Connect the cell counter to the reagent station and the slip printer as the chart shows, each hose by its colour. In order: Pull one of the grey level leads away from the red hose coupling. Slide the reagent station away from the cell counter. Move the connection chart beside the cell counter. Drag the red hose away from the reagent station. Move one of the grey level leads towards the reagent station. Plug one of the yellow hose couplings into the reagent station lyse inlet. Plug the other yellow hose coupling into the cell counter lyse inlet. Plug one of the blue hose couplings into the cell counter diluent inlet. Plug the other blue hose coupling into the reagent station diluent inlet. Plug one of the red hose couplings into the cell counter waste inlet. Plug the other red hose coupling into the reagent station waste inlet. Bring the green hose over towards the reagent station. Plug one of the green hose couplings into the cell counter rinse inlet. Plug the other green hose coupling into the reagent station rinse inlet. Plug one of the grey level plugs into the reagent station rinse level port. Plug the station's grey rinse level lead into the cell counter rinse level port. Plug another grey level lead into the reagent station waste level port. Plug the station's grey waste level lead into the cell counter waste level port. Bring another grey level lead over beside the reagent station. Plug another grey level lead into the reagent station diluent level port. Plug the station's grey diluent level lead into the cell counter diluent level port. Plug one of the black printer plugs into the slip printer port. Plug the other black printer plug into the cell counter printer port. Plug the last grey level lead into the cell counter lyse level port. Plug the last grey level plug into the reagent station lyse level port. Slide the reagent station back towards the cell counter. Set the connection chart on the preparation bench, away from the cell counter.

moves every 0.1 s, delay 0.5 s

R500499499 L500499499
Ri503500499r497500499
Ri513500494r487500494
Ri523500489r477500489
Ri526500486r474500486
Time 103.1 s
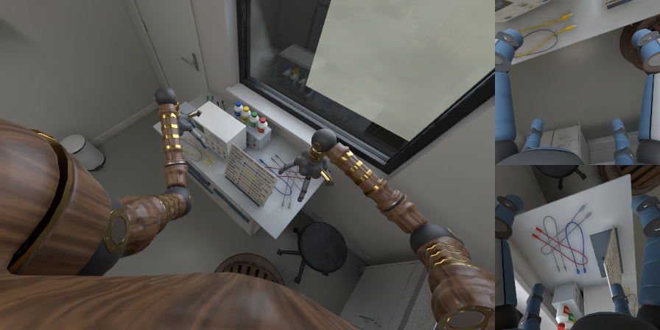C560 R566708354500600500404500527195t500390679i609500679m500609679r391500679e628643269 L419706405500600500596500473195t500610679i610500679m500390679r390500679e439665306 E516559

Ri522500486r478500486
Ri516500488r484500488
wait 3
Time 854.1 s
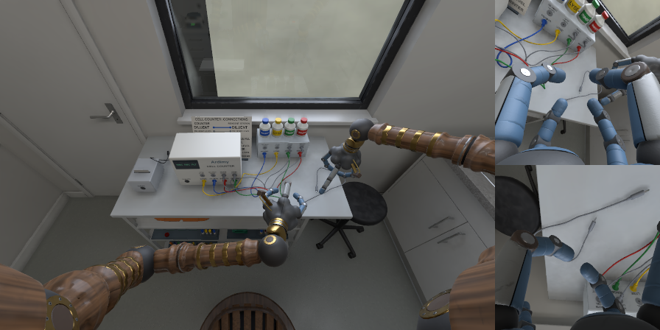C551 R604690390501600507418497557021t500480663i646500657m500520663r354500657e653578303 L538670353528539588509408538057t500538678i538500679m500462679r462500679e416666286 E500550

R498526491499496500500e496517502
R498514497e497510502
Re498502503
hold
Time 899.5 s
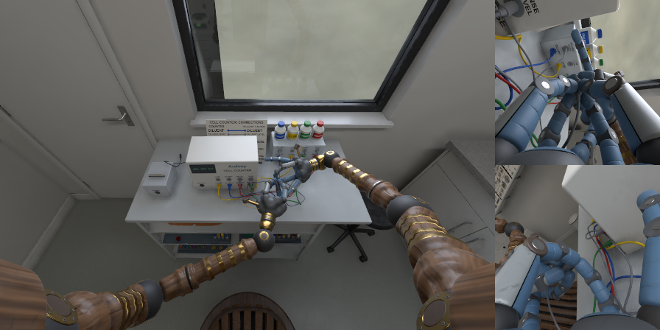C551 R532693390405521478520598505000t500491663i616500677m500508663r384500677e616633312 L533693381525508597447417520008t500514678i513500678m500486679r485501678e424675263 E500550

Ri518500488r486500490
R499499500i512500491r487500490
R498499501i507500494
R499498503r493500494
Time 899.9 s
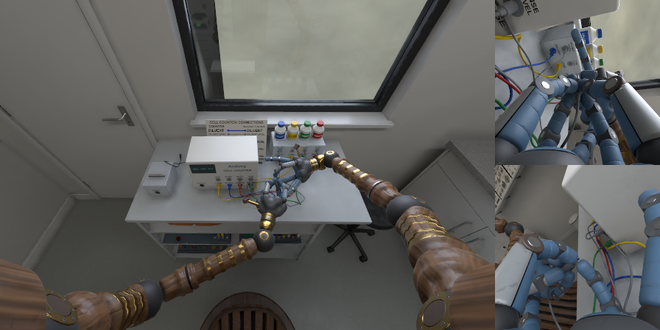C551 R531693390405521478520598505010t500484663i625500673m500514662r374500673e616633312 L533693380525508597447417520008t500514678i513500678m500486679r485501678e424675263 E500550

R500497506
R506496508i503500497e487502508
R517495507
R520486507503499497500 L494495498500500503500
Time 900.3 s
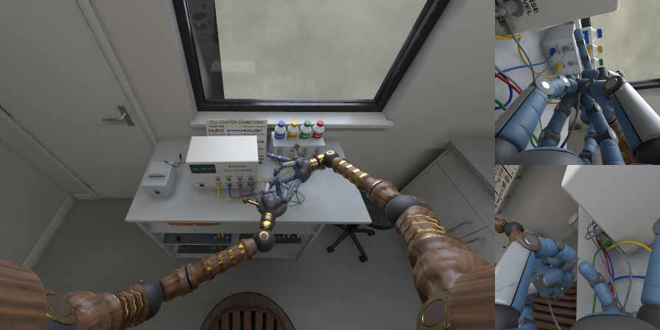C551 R531693390405521478520598505013t500484663i643500660m500516663r358500661e615633313 L533693380525508597447417520008t500514678i513500678m500486679r485501678e424675263 E500550

R513470509508498492500i504500496 L486489497500500507500
R498462510511498488500 L478485496500499511500
R483463508512497487500e522470506 L473483495500499514500t500492496i491500495m498512494r510497495
R473469507512496486500 L471483495499499516500t500491495i490500494m498513493r511497494
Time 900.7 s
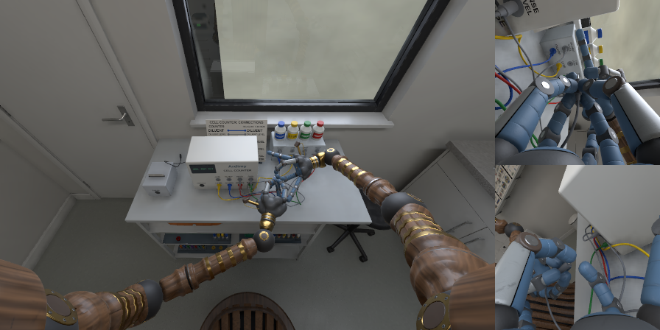C551 R535692393405521478520598505013t500484663i643500660m500516663r354500658e613633315 L533693380525508597447418520008t500514678i513500678m500486679r485501678e424675263 E500550

R470474509512496486500 L472485497499500517500t500490494i488500493m498515491r513497493e476491510
R470478509512495487500 L474488497499500517500m498516491e479490509
R471480508512495487500 L475492497499500517500e480490510
R470482508511495486500 L475496497499500517500
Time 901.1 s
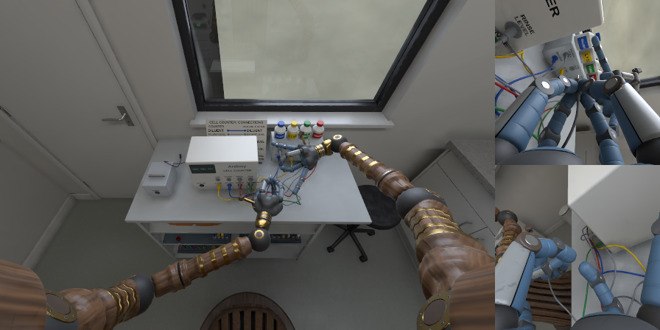C551 R535679398410538479534592520013t500484663i643500660m500516663r354500658e623622316 L524687379523512597461410520008t500514678i513500678m500486679r485501678e414672267 E500550

R470484508511494486500 L474500498499500517500
R470484508511493486500 L475503498498500517500
R470485508510493486500e476464527 L476505499498500517500
R470486508509493486500e471464527 L477506499498501517500
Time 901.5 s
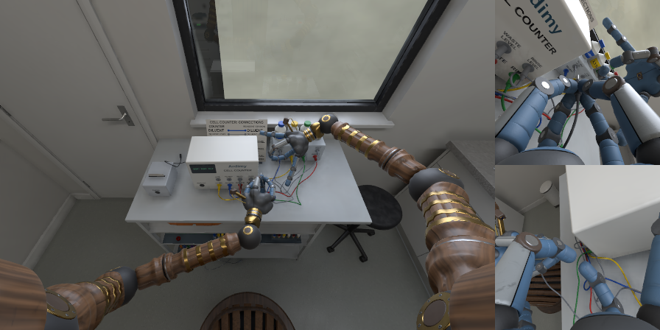C551 R524670402422559481550578538013t500484663i643500660m500516663r354500658e624609323 L514683377519519596485404522007t500513678i513500678m500486679r485500678e403667272 E500550

R470486508509493486500e467465526 L478508499498501517500t500492496i490500495m498514493r511498494
R470487508509492486500e462468525 L478510499498501517500t500491495i489500494m498515491r513498493
R469487508509492485500e457469524 L479511499497501517500i488500493m498516490
R467488509508491485500e449471523 L479513499497502516500t500494496i493500496m498512493r509498495
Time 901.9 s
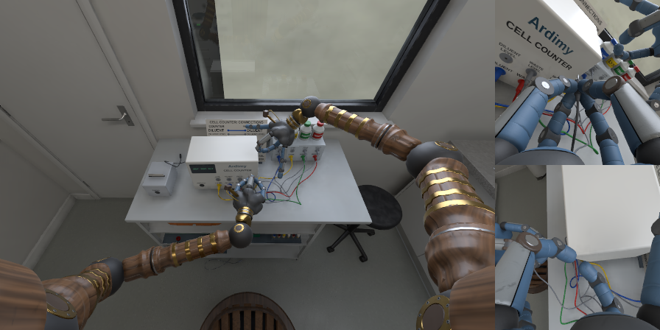C551 R511664406438577485560558555013t500484663i643500660m500516663r354500658e617593334 L503684377513526596511404525007t500513678i513500678m500486679r485500678e394662276 E500550

R466489509507491485500e444474520 L478513500497502516500t500492495i491500495m498513493r511498494
R465492510507491485500e439480517 L477514501497502517500t500493496i493501496m498512494r509498495
R463498510506491485500e432486514 L477517500496502517500e490488509
R465509510506491485500e428495509 L478520502496502516500e491489509
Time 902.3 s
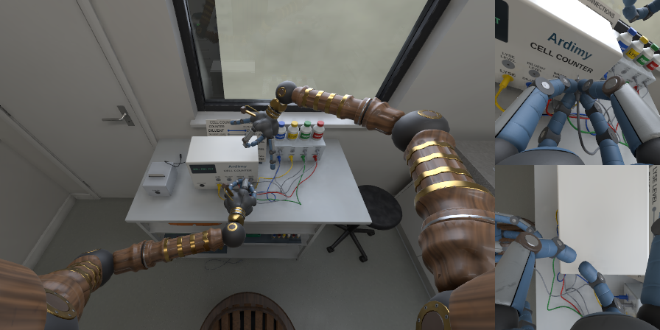C551 R499659411458590490562537569013t500484663i643500660m500516663r354500658e602578344 L493689377508532594536411527007t500513678i513500678m500486679r485501678e388656281 E500550

R470525508506491485500e429507504 L479524506496503516500i493500496e494490512
R480533504504493488500e443516500 L485525509497502512500
R492531501e467519499 L493522510t500494497i491500495m500512494r510499495
R501521499502499499500 L501514506t500493496i489500494m500513492r511499494
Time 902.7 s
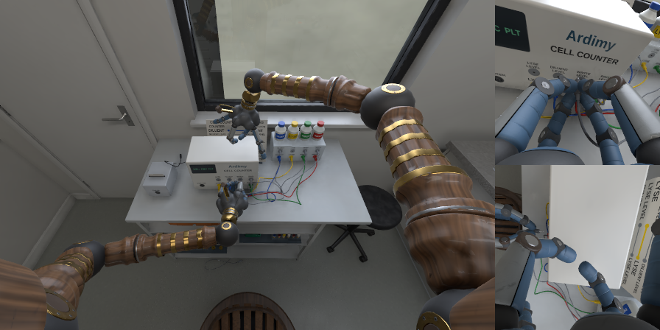C551 R484657416480598494558517580013t500484663i643500660m500516663r354500658e576569352 L483696377502538593558424530008t500514678i513500678m500486679r485501678e383651285 E500550

R504509498 L503505501t500492496i488500493m500515492r513499493
R503501498 Lt500493496i489500494m500513493r511499494
L500499499t500494497i491500495m500511494r510499495
hold
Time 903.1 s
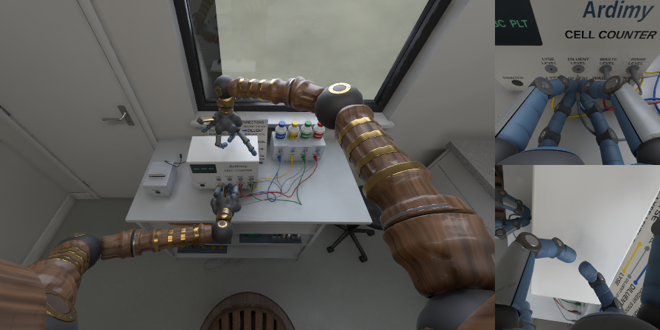C551 R476669418497600498551503586013t500484663i643500660m500516663r354500658e555573352 L477707381498541591570435530008t500514678i513500678m500486679r485501678e383648288 E500550

hold
L501499500500500501500
R503499498 L502499500
R503499498
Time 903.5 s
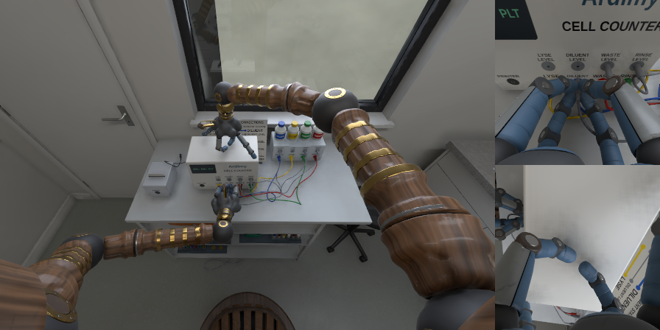C551 R476671418497600499551502586013t500484663i643500660m500516663r354500658e554574352 L476709381498541591570436531008t500514678i513500678m500487679r485501678e382649288 E500550

hold
hold
hold
L501499502503501500500
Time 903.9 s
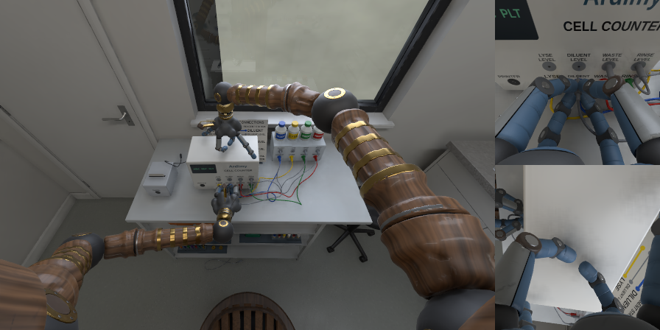C551 R476672418497600499551502586013t500484663i643500660m500516663r354500658e555574352 L477709382498542591570436531008t500514679i513500678m500487679r485501678e383649289 E500550

L501499505505501500500
L501498507
L502498507
L501499504
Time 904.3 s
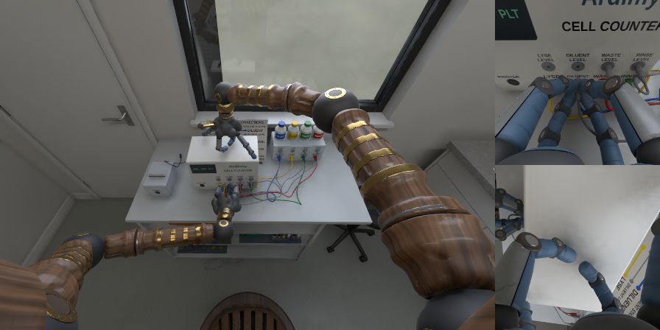C551 R476672418497600499551502586013t500484663i643500660m500516663r354500658e555574352 L477709382498542591570436531008t500514679i513500678m500487679r485501678e383649289 E500550

hold
hold
hold
hold
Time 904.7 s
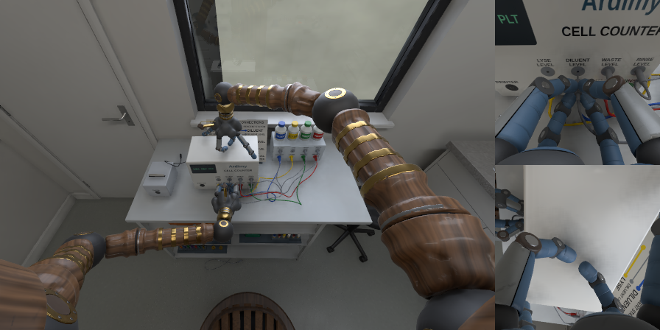C551 R476672418497600499551502586013t500484663i643500660m500516663r354500658e555574352 L477708385499538593571435528008t500514679i513500678m500487679r485501678e384649289 E500550

hold
hold
L502499498
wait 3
L500499501
L500499503
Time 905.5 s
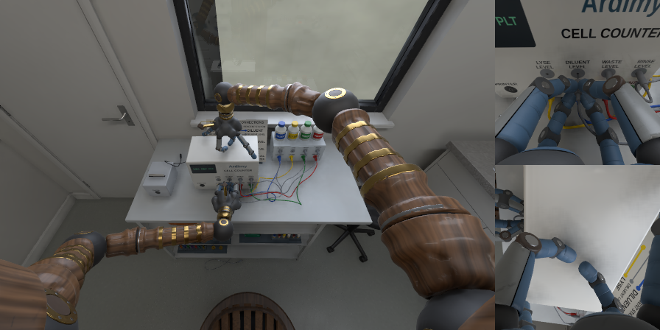C551 R476672418497600499551502586013t500484663i643500660m500516663r354500658e555574352 L477708385499538593571435527008t500514679i513500678m500487679r485501678e384649290 E500550

L500499504
L501499503
L501499502
hold
hold
